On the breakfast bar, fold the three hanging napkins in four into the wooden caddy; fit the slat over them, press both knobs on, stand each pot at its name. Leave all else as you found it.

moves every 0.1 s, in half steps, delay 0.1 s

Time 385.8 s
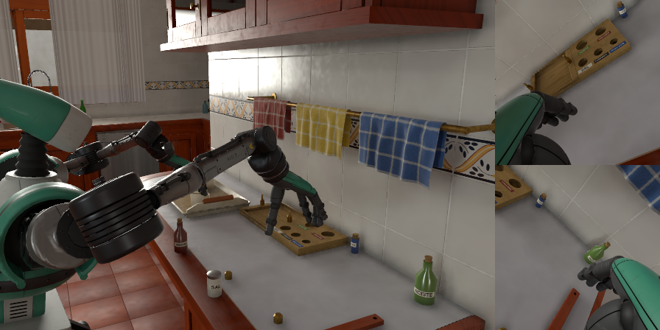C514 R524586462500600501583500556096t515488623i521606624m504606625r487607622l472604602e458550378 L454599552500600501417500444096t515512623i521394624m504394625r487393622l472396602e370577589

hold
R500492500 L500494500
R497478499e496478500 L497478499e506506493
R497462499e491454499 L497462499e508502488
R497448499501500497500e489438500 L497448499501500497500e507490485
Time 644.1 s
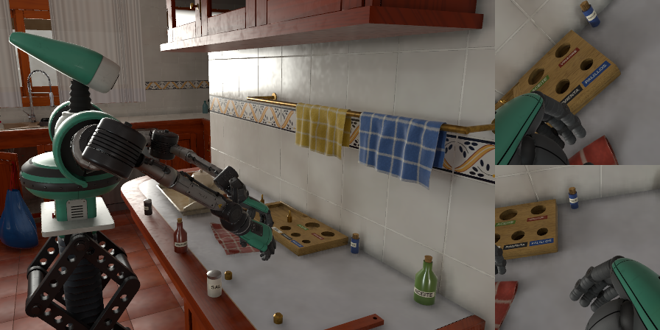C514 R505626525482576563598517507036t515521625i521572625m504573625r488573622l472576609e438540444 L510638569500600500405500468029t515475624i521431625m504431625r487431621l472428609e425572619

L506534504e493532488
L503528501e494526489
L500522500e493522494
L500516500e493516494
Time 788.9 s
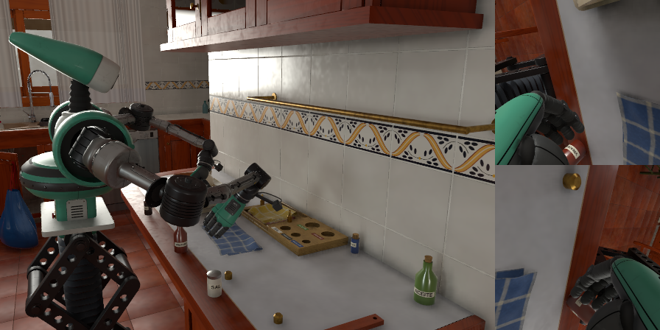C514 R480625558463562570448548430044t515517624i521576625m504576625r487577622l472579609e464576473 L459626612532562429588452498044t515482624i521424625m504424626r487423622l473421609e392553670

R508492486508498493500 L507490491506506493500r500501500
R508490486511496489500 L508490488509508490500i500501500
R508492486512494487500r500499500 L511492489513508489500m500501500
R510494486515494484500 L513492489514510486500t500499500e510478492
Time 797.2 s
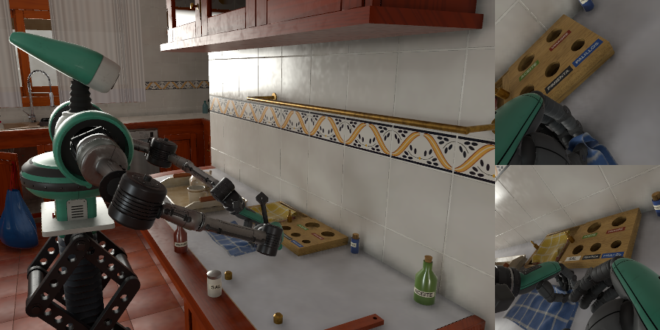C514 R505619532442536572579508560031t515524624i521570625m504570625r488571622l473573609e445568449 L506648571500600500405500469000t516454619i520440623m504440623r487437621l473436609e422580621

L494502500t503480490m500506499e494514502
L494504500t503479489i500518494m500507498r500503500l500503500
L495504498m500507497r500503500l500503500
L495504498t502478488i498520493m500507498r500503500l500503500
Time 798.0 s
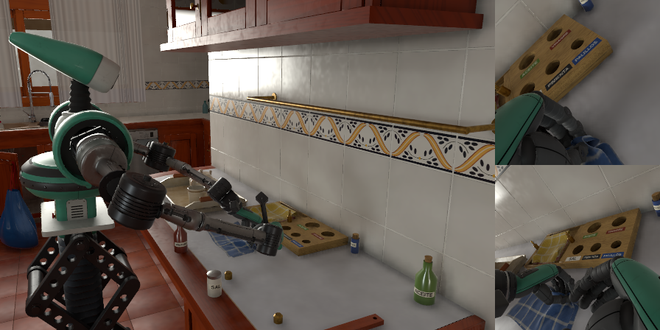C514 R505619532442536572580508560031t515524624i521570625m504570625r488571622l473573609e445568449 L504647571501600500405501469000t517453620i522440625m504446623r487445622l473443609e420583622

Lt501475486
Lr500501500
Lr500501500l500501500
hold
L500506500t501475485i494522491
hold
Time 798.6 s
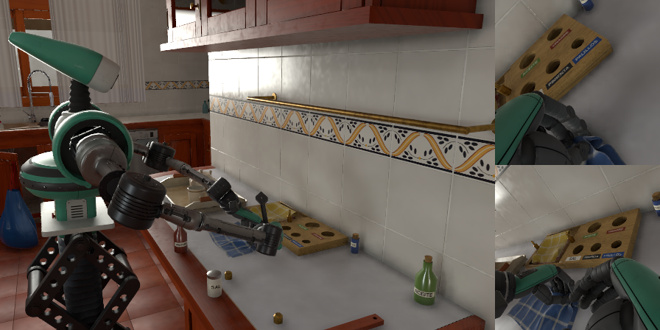C514 R505619532442536572579508560031t515524624i521570625m504570625r488571622l473573609e445568449 L504647571501600500405501468000t519453620i526441626m504448623r487448622l473446609e420583622

L500504500
L500500500m500506498r500501500
L498490501498502501500t501474485
L498480501l499501500
L497472503497502499500i493523490r500501500
L496466501495502498500m501505497l500502500
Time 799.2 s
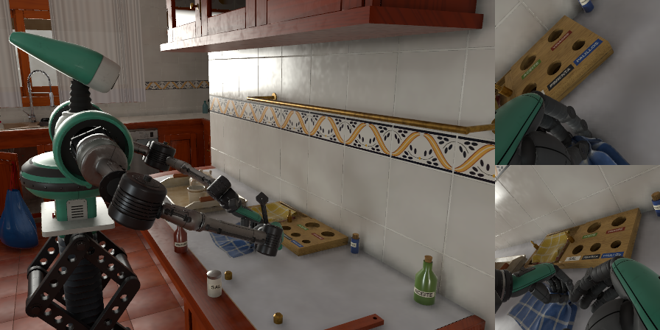C514 R505619532442536572579508560031t515524624i521570625m504570625r488571622l473573609e445568449 L504645571500600499405500469000t519451620i527440626m504450623r487449622l473446609e420583624

L493462505491504499500t502475485
L490458508489508500500t502475485i495525490
L487452511485510499500
L481450513483512500500
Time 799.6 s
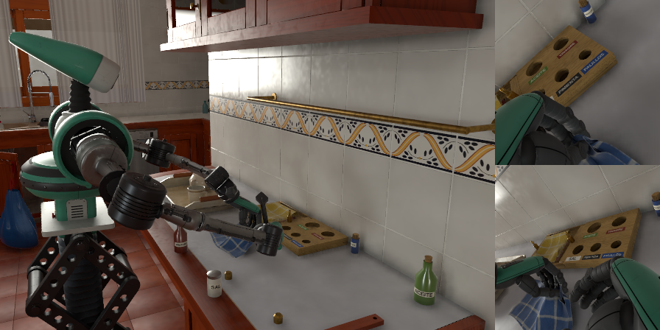C514 R505619532442536572579508560031t515524624i521570625m504570625r488571622l473573609e445568449 L502638571501600494404499472000t519451620i524439626m505449623r487449622l473448610e419581630

L476452515481514501500t501474484m500506497r500501500e479488557
R501498502500498500500 L470456516481514501500
R502496506503498501500 L463460520480514503500
R506496511505498502500 L458462524478516504500l500501500
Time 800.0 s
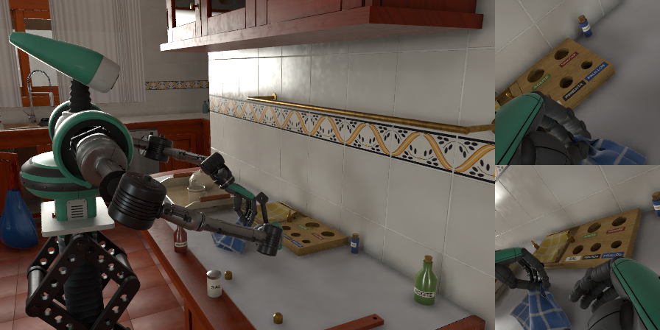C514 R505619532441536572579508561031t515524624i521570625m504570625r488571622l473573609e445568449 L497628574500598481402497482000t519451621i525440627m504450623r487450622l473448609e414579641

R507496514506496504500e505530513 L456464525481516505500
R506496517507496506500e506534515 L459466522482516504500
R503500514506496504500e505530513 L473464514488518502500i495526489
R502500512506496504500e505526513 L488464507494520500500
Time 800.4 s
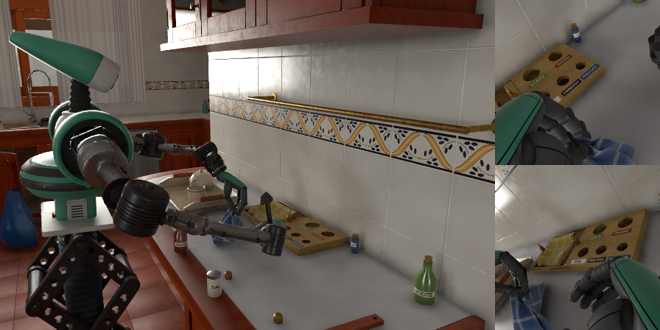C514 R507618535438532572578508563031t515524624i521570625m504570625r488571622l473573609e446573452 L488620578495595468401492493000t519451621i525440627m504450623r487450622l473449610e406579653

R504500511506496504500e503524514 L498460501496520500500
R502500512506496504500e503524514 L503458501497522499500
R500500513505498502500e502522512 L505456502500522500500
R499500515503498503500e502522512 L506456504500524500500
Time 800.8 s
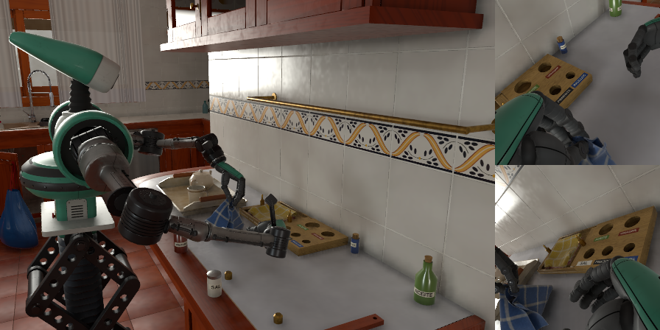C514 R507617537435527572575507565031t515524624i521570625m504570625r488571622l473573609e447579454 L487612579490593466401493508000t518451621i522439627m504450623r487450622l473449609e405576655

R499500515504496505500e503522514 L510452505498524501500
R499502513506496504500e504522516 L515454505500526500500
R499500513505496502500e501520515 L520452508502526499500
R499500513503496503500e501520515 L522454509503526501500
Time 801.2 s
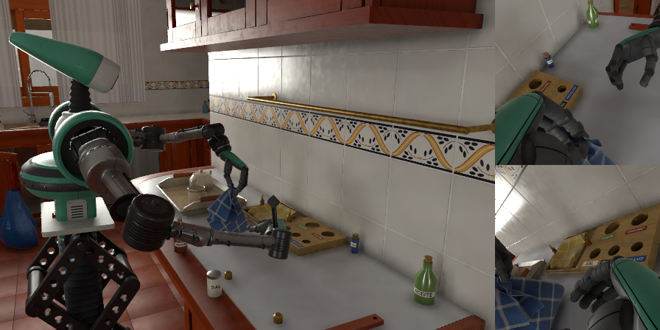C514 R507618540433523571574507567031t515524624i521570625m504570625r488571622l473573609e448583457 L489603580484593468404492525000t518451621i522439627m504450623r487450622l473449609e408572654

R497502510503498503500e500518511 L518464508501522502500
R498500505503498501500e498514507 L513476506500514500500
L506488504500506500500
hold
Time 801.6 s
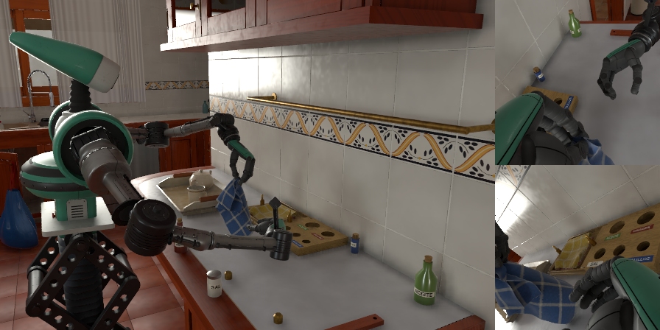C514 R507618542431520570572506569031t515524624i521570625m504570625r488571622l473573609e448587460 L493595581479594472409492540000t518451621i522439627m504450623r487450622l473449609e412568651

hold
hold
L500500500
hold
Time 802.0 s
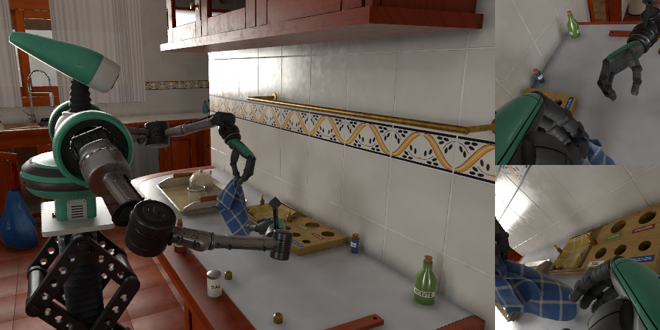C514 R506618542431520570572506569031t515524624i521570625m504570625r488571622l473573609e448587460 L493595582479594472409491540000t518451621i522439627m504450623r487450622l473449609e412567650

L500500500
hold
L500500500
hold
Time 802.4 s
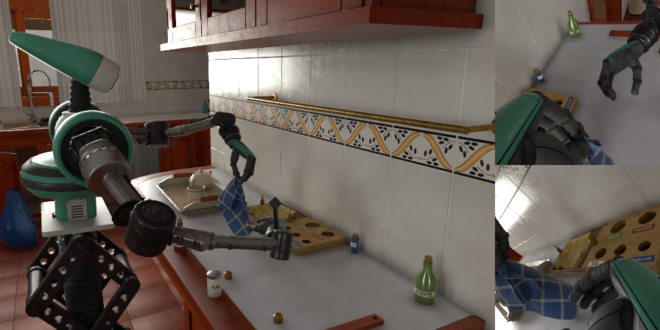C514 R506618542431520570572506569031t515524624i521570625m504570625r488571622l473573609e448587460 L493595582479594472409491540000t518451621i522439627m504450623r487450622l473449609e412567650

hold
hold
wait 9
R500500504t500499500i500501500m500501500 L499500498
R499500509503498501500t500497500i500502500m500503500r500502500l500502500 L499502496
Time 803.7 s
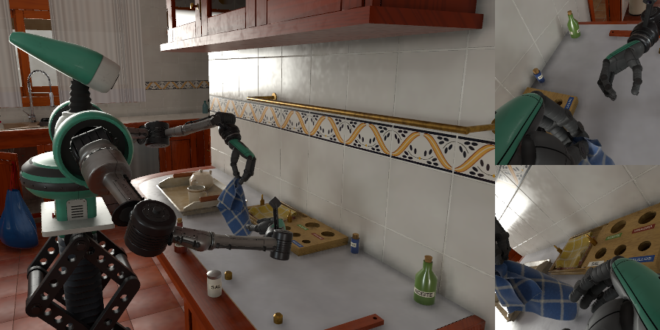C514 R506618542431520570572506569031t515524624i521570625m504570625r488571622l473573609e448587460 L493595582479594472409491540000t518451621i522439627m504450623r487450622l473449609e412567650

R497500516503494503500 L497504491501500502500
R497502520506490504500i500502500r500502500l500502500 L495504487
R496502523506488504500t500498500i500503500m500502500r500502500l500502500 L494504483501500502500
R496502525507488506500t500498500m500502500r500502500l500502500 L494504483501500502500
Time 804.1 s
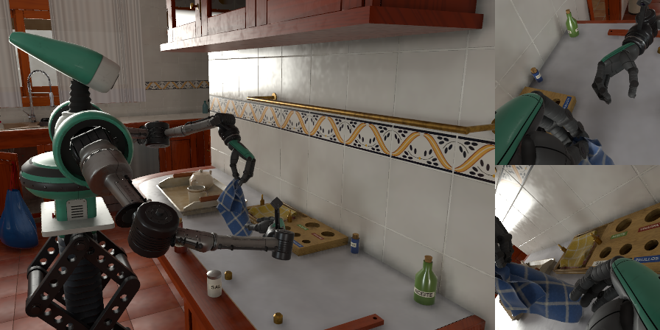C514 R506618545428517567569506572036t515521624i521572625m504573625r488573622l473575609e449589463 L492596580478593472409490540000t518451621i522439627m504450623r487450622l473449609e413568650

R496502525506490504500t500497500i500503500m500503500r500503500l500503500 L494504483501500504500
R496502525506490504500 L496504484
R496502525506490504500t501496500i500503500m500503500r500503500l500504500 L496504484503500501500
R496502525506488504500t501498500l500502500 L494504485501500502500
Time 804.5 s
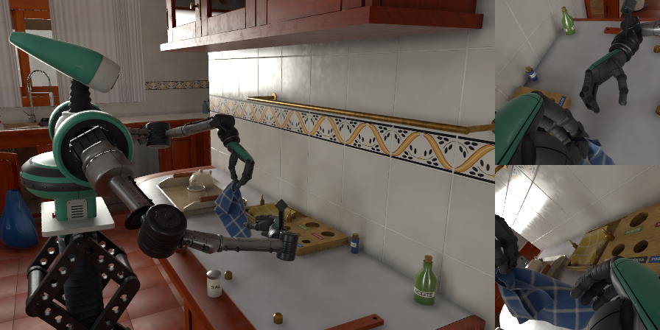C514 R505618550422511562563505578042t514518624i521575625m504575625r487576622l473578609e452593470 L491597576476593473409488540000t518451621i522439627m504450623r487450622l473449609e414568648

R496502525506488504500t500496500i500504500m500504500r500504500l500504500 L494504483501500502500
R498502522506490504500t500498500i500502500m500502500r500502500l500502500 L494504483501500502500
R498500518506494504500t500497500i500503500m500502500r500503500l500502500 L495502487501500502500
R498500511503496503500i500501500m500501500l500501500 L497500493
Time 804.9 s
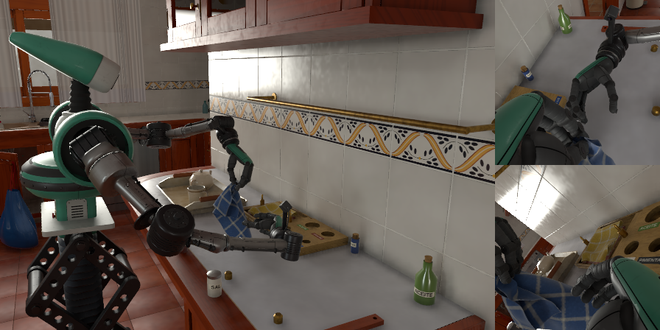C514 R504618554417506556556503583049t515515624i521579625m504579625r487579622l473582609e456596477 L490598573475593474409487540000t518451621i522439627m504450623r487450622l473449609e415568647

hold
hold
L500500500
hold
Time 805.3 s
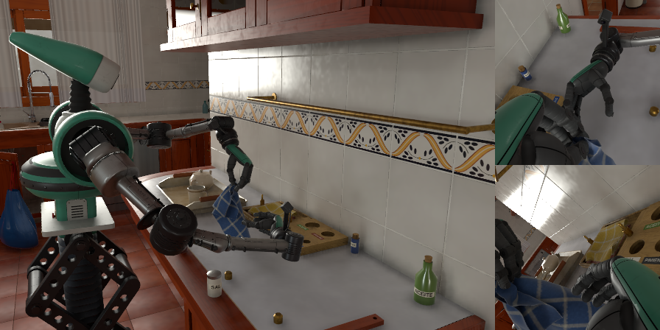C514 R504618556416504554554503584051t515513624i521580625m504580625r487581622l472583609e456596480 L490598572474593474409486540000t518451621i522439627m504450623r487450622l473449609e415568646

hold
hold
hold
hold
hold
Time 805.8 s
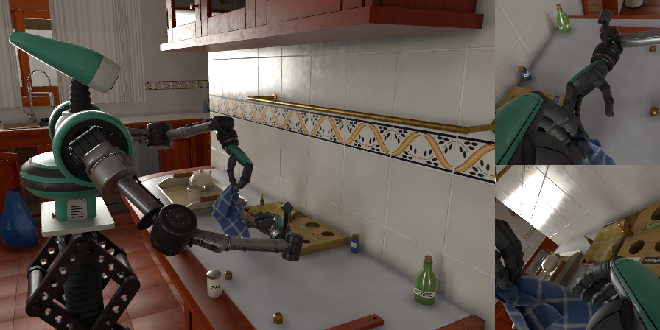C514 R504618556416504554554503584051t515513624i521580625m504580625r487581622l472583609e456596479 L490598572474593474409486540000t518451621i522439627m504450623r487450622l473449609e415568646

hold
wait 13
R496498501503500501500
R491496505505500502500
R483494513508502504500e482518496
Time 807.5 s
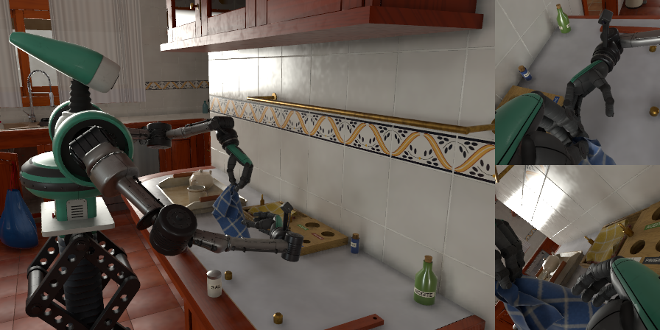C514 R504618556416503554554502584051t515513624i521580625m504580625r487581622l472583609e456596479 L490598572474593474409486540000t518451621i522439627m504450623r487450622l473449609e415568646

R477492517510504505500e471528496
R471492519511504507500e468532495
R471494519508504505500e469528497
R471496519505502502500
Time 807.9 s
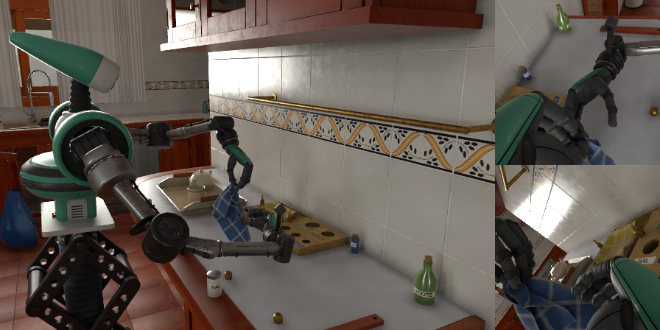C514 R499617559417497556556498583051t515513624i521580625m504580625r487581622l472583609e452601479 L490598572474593474409486540000t518451621i522439627m504450623r487450622l473449609e415568646

R473496519
R473498519
R472498517
R480498514
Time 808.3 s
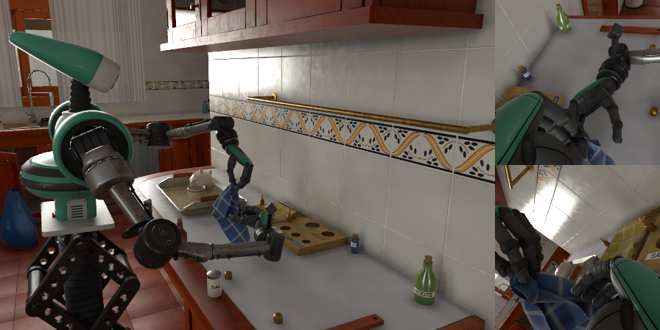C514 R493616564418495557557497582051t515513624i521580625m504580625r487581622l472583609e447604477 L490598572474593474409486540000t518451621i522439627m504450623r487450622l473449609e415568646

R486500509
hold
hold
hold
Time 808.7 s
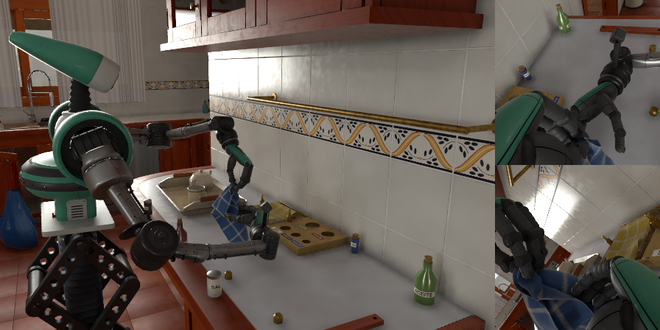C514 R491616565418495557557497582051t515513624i521580625m504580625r487581622l472583609e446605476 L490598572474593474409486540000t518451621i522439627m504450623r487450622l473449609e415568646

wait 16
R496500501
R493498505r500499500
R488498507
R485498510t500501500
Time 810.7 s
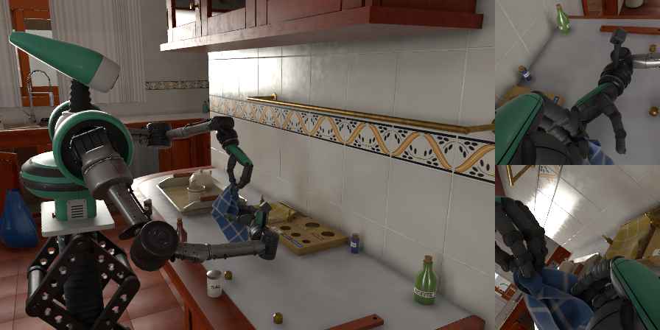C514 R490616566418495557557497582051t515513624i521580625m504580625r487581622l472583609e445605476 L490598572474593474409486540000t518451621i522439627m504450623r487450622l473449609e415568646

R483498513
R481498513i500499500r500498500l500498500
R481500511m500499500r500499500l500499500
R481498511
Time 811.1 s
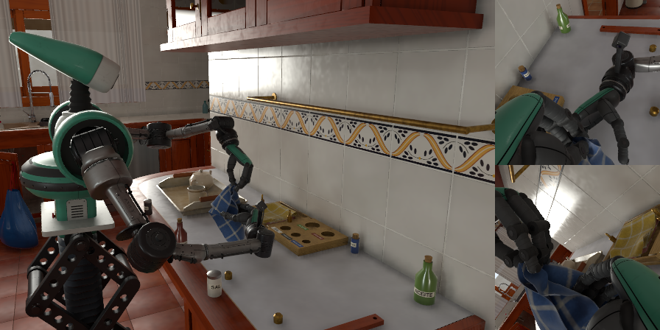C514 R487616568418495557557497582051t515514624i521580625m504580625r487580622l473582609e444606475 L490598572474593474409486540000t518451621i522439627m504450623r487450622l473449609e415568646

R486498509r500501500
R491500505
hold
hold
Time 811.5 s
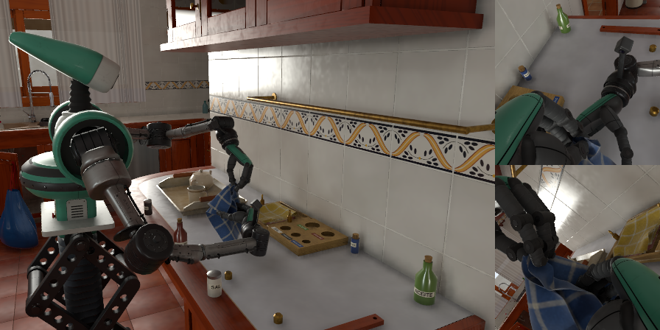C514 R484616570418495557557497582050t515514624i521579625m504579625r487580622l472582609e442606474 L490598572474593474409486540000t518451621i522439627m504450623r487450622l473449609e415568646

R500498500
hold
hold
hold
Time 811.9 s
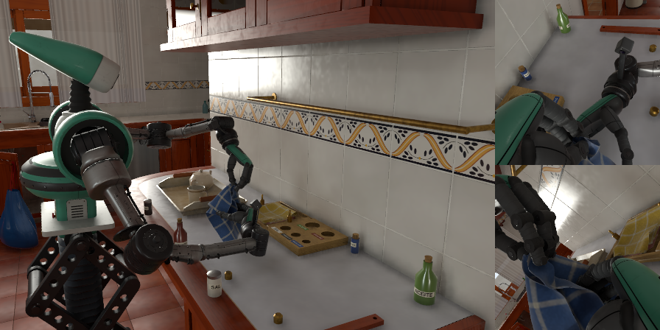C514 R484616570418495557557497582050t515514624i521579625m504579625r487580622l472582609e442606474 L490598572474593474409486540000t518451621i522439627m504450623r487450622l473449609e415568646

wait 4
Rt500502500i500498500m500498500r500498500
Rt500507500i500493500m500493500r500493500l500494500
Rt500512500i500488500m500488500r500488500l500489500
Rt500512500i500488500m500488500r500488500l500489500
Rt500504500i500498500m500499500r500494500
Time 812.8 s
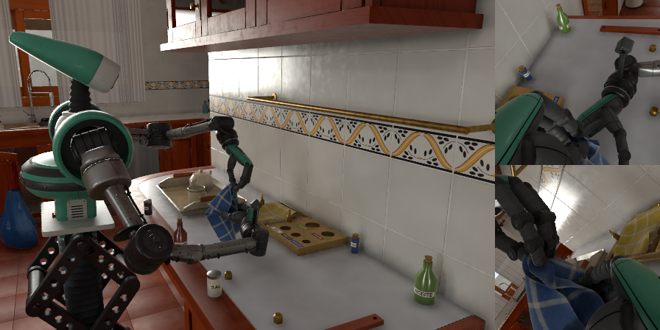C514 R484616570418495557557497582033t515522625i521570626m504570625r487571622l472574610e442606474 L490598572474593474409486540000t518451621i522439627m504450623r487450622l473449609e415568646

Rt501518495i499490497m500495498r500494500l500493500
Rt503532488i499483495m500491497r500494500l500493500
Rt504535484i499479493m500488496
Rt503523488m500491497r500496500l500496500
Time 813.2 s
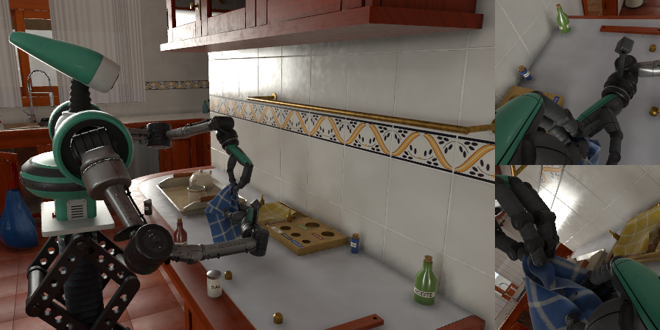C514 R484616570418495557557497582000t516545619i520558623m504562623r487563622l472565610e442606474 L490598572474593474409486540000t518451621i522439627m504450623r487450622l473449609e415568646

Ri500485494m500493498r500496500l500496500
Rt503518491
Rt503518491i499483494m501494499r500497500l500497500
Rt502519490i498482493m501494498r500497500l500497500
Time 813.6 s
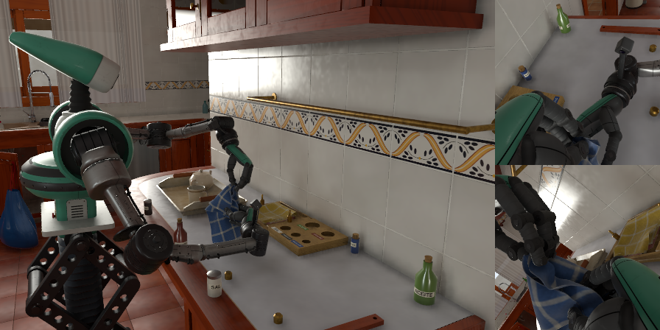C514 R484616570418495557557497582000t517547618i522559624m504557623r487558622l472560610e442606474 L490598572474593474409486540000t518451621i522439627m504450623r487450622l473449609e415568646

Rt502520490i498481493m501493498r500497500l500497500
Rt503521489i499480492m500493498r500497500l500497500
Rm500493498
Rt503522488i499479491m500492497r500498500l500498500
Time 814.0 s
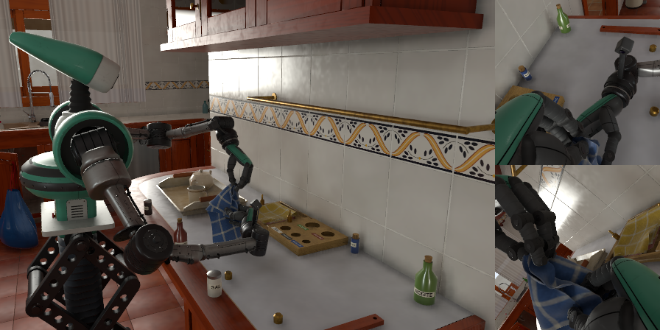C514 R484616570418495557557497582000t517548619i520559625m504556624r487555622l472557610e442606474 L490598572474593474409486540000t518451621i522439627m504450623r487450622l473449609e415568646

Ri499478491r500498500l501498500
Rm500492497
Rt504522488i504477491r500498499
Rm501492497l500499500
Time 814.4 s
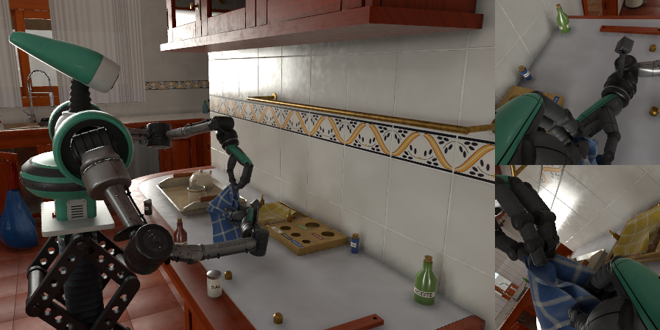C514 R484616570418495557557497582000t516548619i516559625m504554624r487553622l473555610e442606474 L490598572474593474409486540000t518451621i522439627m504450623r487450622l473449609e415568646

Rt503523487i502476490r500498500l500498500
Rm501493497
Ri497475490
Rt500523487r500499500
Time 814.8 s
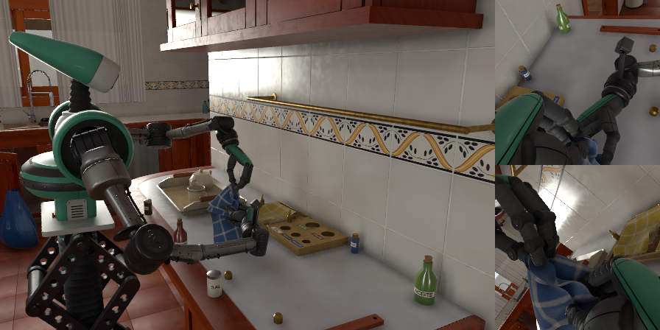C514 R484616570418495557557497582000t520550619i523559626m505551623r487551622l473553610e442606474 L490598572474593474409486540000t518451621i522439627m504450623r487450622l473449609e415568646

Rl500499500
Rt500524486i495475489m500495497r500499500l500498500
Rm500494497r500498500
hold
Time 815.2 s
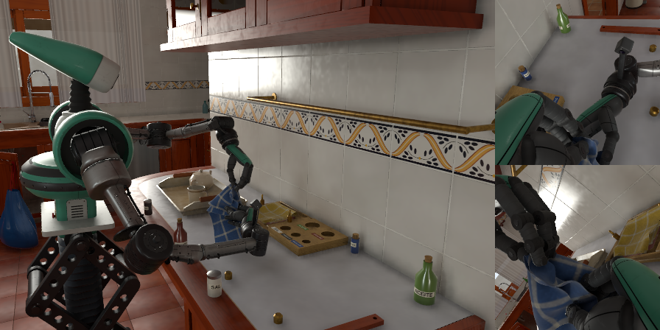C514 R484616570418495557557497582000t519550620i523560627m505549623r487550622l473551610e442606474 L490598572474593474409486540000t518451621i522439627m504450623r487450622l473449609e415568646

Ri497473489
hold
Ri498473488
Rt501525485m500494497l500499500
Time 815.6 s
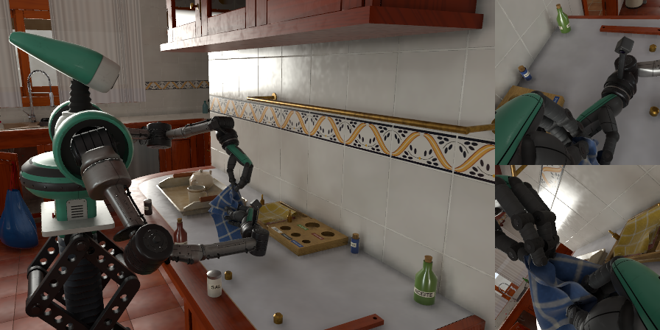C514 R484616570418495557557497582000t519550620i523559627m505549623r487548622l473551610e442606474 L490598572474593474409486540000t518451621i522439627m504450623r487450622l473449609e415568646

Ri497473488
hold
Rr500499500
hold
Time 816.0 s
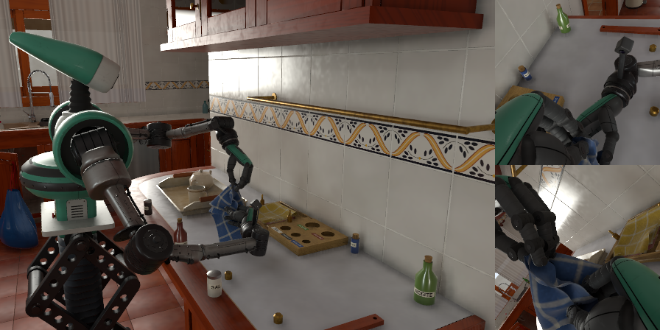C514 R484616570418495557557497582000t518550620i522559627m504548623r487548622l473550610e442606474 L490598572474593474409486540000t518451621i522439627m504450623r487450622l473449609e415568646

hold
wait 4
R501496502499502496500 L499496503
R501490502495502491500 L498490507497496499500
R503480501490504485500 L496482517493492498500
